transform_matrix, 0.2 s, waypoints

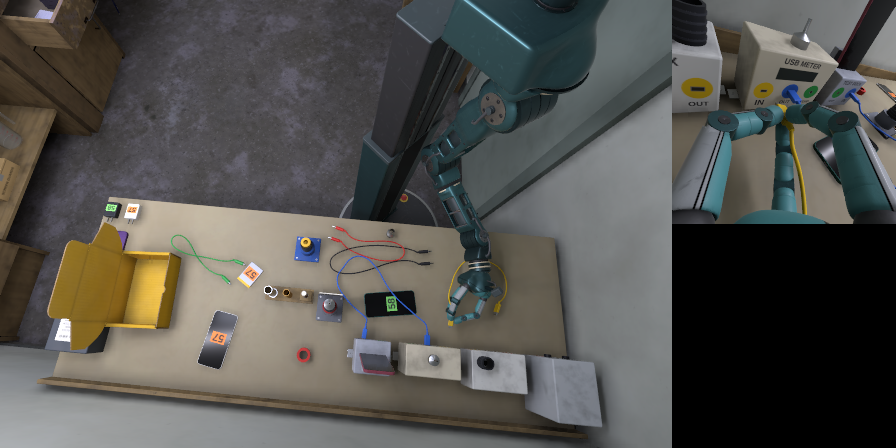R 370 -250 78, 22 -95 -20, -97 -20 -13, 5, tips 0 -10 150, 10 6 150, -9 5 150. Base. Camera 156 -532 1072, -21 21 -95, 67 74 1
matrix: -0.082 -0.972 0.218 0.370 -0.225 -0.195 -0.955 -0.250 0.971 -0.127 -0.202 0.078; gripper: 0.005; thumb: 0.000 -0.010 0.150; index: 0.010 0.006 0.150; middle: -0.009 0.005 0.150
base: 0.000 0.000 0.000

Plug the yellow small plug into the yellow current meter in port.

matrix: 0.036 -0.966 0.257 0.370 -0.149 -0.260 -0.954 -0.261 0.988 -0.004 -0.154 0.076; gripper: 0.000; thumb: 0.000 -0.003 0.146; index: -0.007 0.000 0.140; middle: 0.008 -0.001 0.139
